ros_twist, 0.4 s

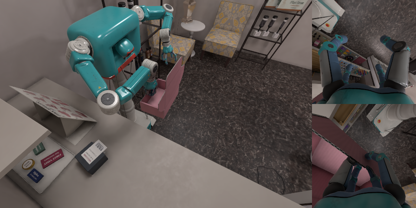R 369 -132 1001, 1 -2 -100, 2 100 -2, 0, tips 0 -3 123, 11 0 122, 0 4 123, -7 0 124. L 319 301 979, 26 0 -97, -1 100 0, 96, tips 0 54 123, 55 0 123, 0 -55 123, -55 0 123. Base. Camera 675 -682 1696, -27 56 -79, 89 45 1

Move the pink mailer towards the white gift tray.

right_twist: {linear: {x: 0.001, y: 0.000, z: 0.000}, angular: {x: 0.00, y: 0.00, z: 0.00}}
right_gripper: {position: 0.000}
right_thumb: {thumb_x: 0.000, thumb_y: 0.000, thumb_z: 0.000}
right_index: {index_x: 0.000, index_y: 0.000, index_z: 0.000}
right_middle: {middle_x: 0.000, middle_y: 0.000, middle_z: 0.000}
right_ring: {ring_x: 0.000, ring_y: 0.000, ring_z: 0.000}
left_twist: {linear: {x: 0.001, y: 0.000, z: 0.000}, angular: {x: 0.00, y: 0.00, z: 0.00}}
left_gripper: {position: 0.096}
left_thumb: {thumb_x: 0.000, thumb_y: 0.000, thumb_z: 0.000}
left_index: {index_x: 0.000, index_y: 0.000, index_z: 0.000}
left_middle: {middle_x: 0.000, middle_y: 0.000, middle_z: 0.000}
left_ring: {ring_x: 0.000, ring_y: 0.000, ring_z: 0.000}
cmd_vel: {linear: {x: -0.042, y: 0.001}, angular: {z: -0.016}}
